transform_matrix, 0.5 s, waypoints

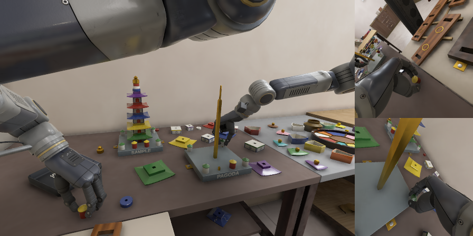R 426 -33 47, 0 0 -100, 82 58 0, 10, tips 15 33 124, 23 56 126, 6 61 125, -10 43 56, -22 42 51. L 234 438 23, 1 0 -100, 42 91 0, 25, tips 15 -27 124, 24 -67 125, 6 -66 125, -10 -41 66, -21 -39 60. Camera -125 319 334, 92 -27 -29, -28 -96 1
right matrix: -0.577 0.817 -0.002 0.426 0.817 0.577 0.000 -0.033 0.001 -0.002 -1.000 0.047; gripper: 0.010; thumb: 0.015 0.033 0.124; index: 0.023 0.056 0.126; middle: 0.006 0.061 0.125; ring: -0.010 0.043 0.056; little: -0.022 0.042 0.051
left matrix: -0.908 0.420 0.008 0.234 0.420 0.908 0.001 0.438 -0.007 0.005 -1.000 0.023; gripper: 0.025; thumb: 0.015 -0.027 0.124; index: 0.024 -0.067 0.125; middle: 0.006 -0.066 0.125; ring: -0.010 -0.041 0.066; little: -0.021 -0.039 0.060

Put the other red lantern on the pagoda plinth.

right matrix: -0.577 0.817 -0.002 0.426 0.817 0.577 0.000 -0.033 0.002 -0.002 -1.000 0.041; gripper: 0.000; thumb: 0.016 0.054 0.116; index: 0.021 0.046 0.122; middle: 0.006 0.050 0.120; ring: -0.010 0.042 0.057
left matrix: -0.911 0.412 0.011 0.234 0.412 0.911 -0.006 0.438 -0.013 -0.001 -1.000 0.019; gripper: 0.012; thumb: 0.015 -0.033 0.124; index: 0.024 -0.060 0.125; middle: 0.006 -0.057 0.125; little: -0.022 -0.040 0.059
